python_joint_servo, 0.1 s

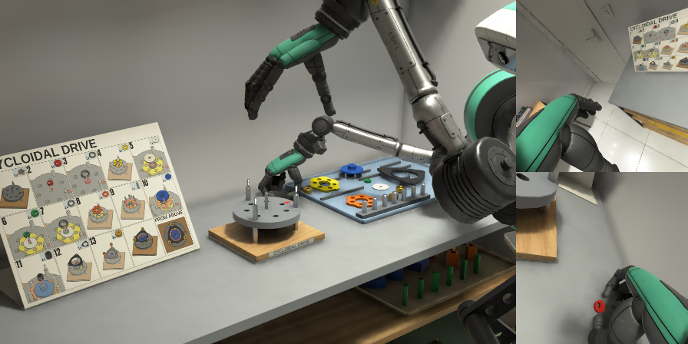R joints 16 48 18 82 56 -68 -21, 515 -551 805, 2 0 -100, 100 2 2, 16, tips 17 25 107, 17 69 108, 6 43 74, -10 40 66, -21 39 60. L joints 111 35 -49 86 66 -113 38, 540 188 1247, 0 0 -100, -100 0 0, 96, tips 15 12 123, 21 -106 124, 4 -106 125, -13 -107 122, -28 -104 102. Torso joints 210. Base. Camera 624 1385 1572, -2 -94 -34, -100 3 0
right.servo_j([0.278, 0.844, 0.308, 1.427, 0.984, -1.179, -0.358])
right.gripper.move(0.016)
right.move_thumb(0.017, 0.025, 0.107)
right.move_index(0.017, 0.069, 0.108)
right.move_middle(0.006, 0.043, 0.074)
right.move_ring(-0.010, 0.040, 0.066)
right.move_little(-0.021, 0.039, 0.060)
left.servo_j([1.938, 0.616, -0.848, 1.504, 1.146, -1.969, 0.665])
left.gripper.move(0.096)
left.move_thumb(0.015, 0.012, 0.123)
left.move_index(0.021, -0.106, 0.124)
left.move_middle(0.004, -0.106, 0.125)
left.move_ring(-0.013, -0.107, 0.122)
left.move_little(-0.028, -0.104, 0.102)
torso.move(0.210)
base.move(0.000, 0.000, 0.000)

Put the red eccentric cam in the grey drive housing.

right.servo_j([0.277, 0.841, 0.306, 1.423, 0.982, -1.174, -0.360])
right.move_index(0.017, 0.068, 0.108)
